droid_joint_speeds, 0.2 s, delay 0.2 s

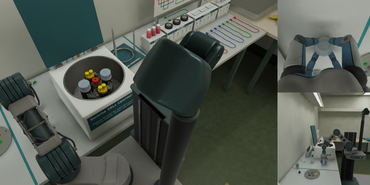R joints 39 49 38 111 0 30 -43, 199 -471 36, 0 0 -100, 71 -71 0, 50, tips 0 -34 157, 35 0 157, 0 35 157, -34 0 157. Torso joints 592. Base. Camera 160 301 1053, -39 -50 -77, -78 62 -1

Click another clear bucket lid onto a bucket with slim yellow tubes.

[0.11, 0.05, -0.47, 0.03, 0.00, 0.45, -0.16, 0.78, 0.000, 0.000, 0.000, 0.000, 0.000, 0.000, 0.000, 0.000, 0.000, 0.000, 0.000, 0.000, 0.000, 0.000, 0.000, 0.00]
